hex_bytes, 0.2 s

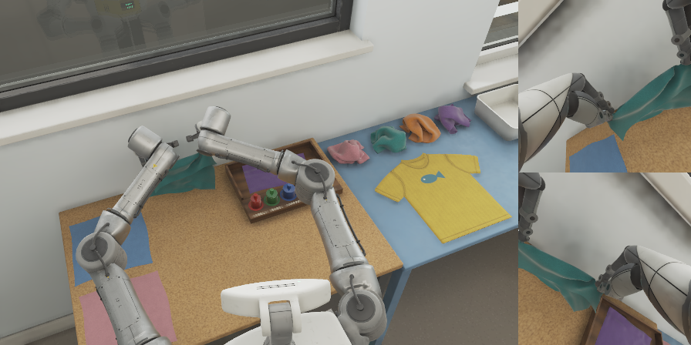R -198 1128 1169, 0 100 0, -38 0 93, 0, tips 18 47 134, 26 53 135, 4 48 134, -12 50 131. L -368 1133 1097, 0 100 0, 38 -1 -92, 0, tips 18 -45 135, 27 -55 136, 5 -53 134, -11 -52 132. Base. Camera 1338, -1 73 68, 100 2 0

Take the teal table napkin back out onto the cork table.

7FF7CF89C800800800FEA8008008008008008008008008008008008007FC7F68A380B7F3820FFF800800800800800800800800800800800800800800800
